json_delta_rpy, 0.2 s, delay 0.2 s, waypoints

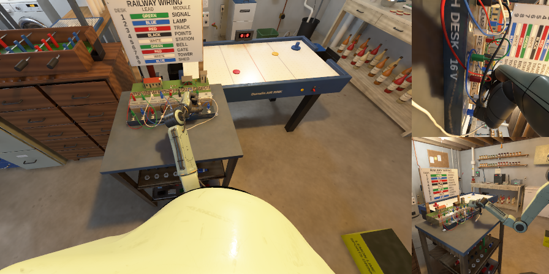R 729 176 74, 61 -62 -49, 76 64 14, 0, tips 22 42 129, 24 67 132, 8 54 75, -14 52 67. Base. Camera 101 15 668, 57 12 -81, 20 -98 0

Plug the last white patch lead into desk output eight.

{"arm": {"position": {"x": -0.6, "y": -0.1, "z": -3.7}, "thumb": {"thumb_x": 2.0, "thumb_y": 13.0, "thumb_z": -5.5}, "index": {"index_x": 3.0, "index_y": -14.0, "index_z": -7.5}, "middle": {"middle_x": 0.0, "middle_y": 0.1, "middle_z": -1.1}, "ring": {"ring_x": 0.1, "ring_y": 0.7, "ring_z": -0.7}}, "base": {"forward": 0.3, "left": 0.0, "turn_left": 0.0}}
